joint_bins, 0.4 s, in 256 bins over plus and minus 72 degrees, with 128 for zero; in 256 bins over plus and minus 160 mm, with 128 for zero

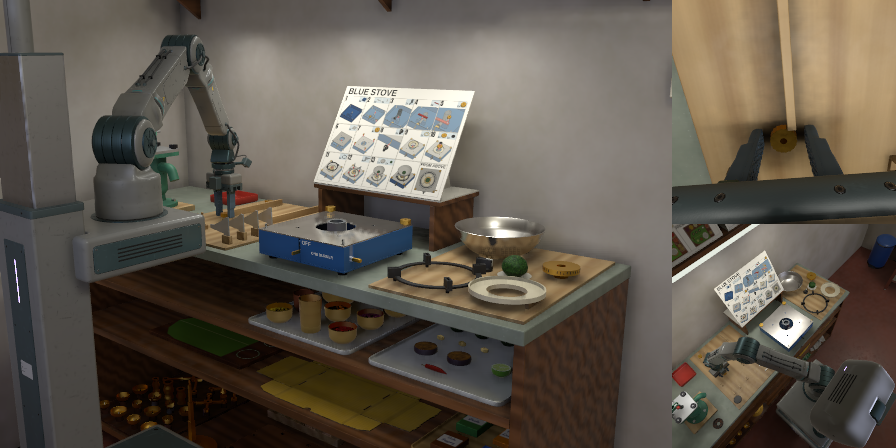R joints -29 56 0 84 0 41 28, 575 284 22, -1 0 -100, 1 -100 0, 42. Torso joints 517. Base. Camera -855 -1404 508, 73 64 -23, 66 -75 0

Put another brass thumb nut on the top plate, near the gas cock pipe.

128 128 128 128 128 128 128 4 128 128 128 128
